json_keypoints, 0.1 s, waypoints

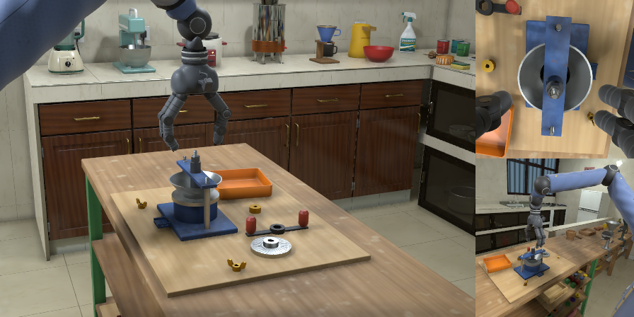R 716 -45 220, 0 0 -100, -100 5 0, 90, tips 0 -57 176, 15 56 178, -15 56 178. Base. Camera 206 -1338 616, 41 86 -30, 90 -43 2
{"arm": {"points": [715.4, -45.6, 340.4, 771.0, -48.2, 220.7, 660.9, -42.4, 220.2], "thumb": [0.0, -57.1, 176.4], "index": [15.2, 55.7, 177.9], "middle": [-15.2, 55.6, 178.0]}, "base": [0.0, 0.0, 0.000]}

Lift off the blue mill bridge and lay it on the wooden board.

{"arm": {"points": [716.5, -46.0, 295.1, 757.5, -47.5, 175.3, 676.6, -43.7, 174.9], "thumb": [0.0, -40.6, 176.5], "index": [15.2, 39.2, 177.9], "middle": [-15.2, 39.4, 177.7]}, "base": [0.8, 0.0, -0.001]}
